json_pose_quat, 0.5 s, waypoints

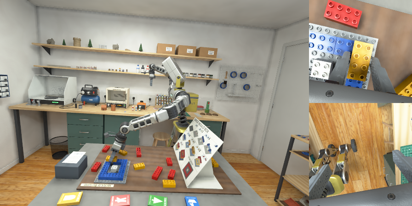R 297 -358 1283, 0 0 -100, 0 -100 0, 110. L 545 505 874, 35 -1 -94, -3 -100 0, 37. Base. Camera 372 1304 1379, -8 -98 -18, -100 7 7
{"right": {"position": [0.297, -0.358, 1.283], "rotation": [0.000, 1.000, 0.000, 0.000], "gripper": 0.110}, "left": {"position": [0.545, 0.505, 0.874], "rotation": [0.003, 0.984, -0.015, 0.177], "gripper": 0.037}, "base": [0.000, 0.000, 0.000]}

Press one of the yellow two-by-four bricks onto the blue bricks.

{"left": {"position": [0.545, 0.505, 0.899], "rotation": [0.004, 0.985, -0.014, 0.174]}}
